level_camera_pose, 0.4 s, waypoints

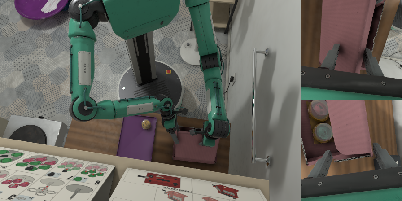R 61 1224 303, 33 74 -59, -11 -59 -80, 84. L 179 1198 283, -20 98 5, 13 -2 99, 50. Base. Camera 1380, -6 92 38, 100 6 0
R515806326533574441489441420084 L545799321480598505513498599050 B500500500

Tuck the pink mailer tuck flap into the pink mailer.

R509797333532574441489441420084 L545803324478597491512512599049
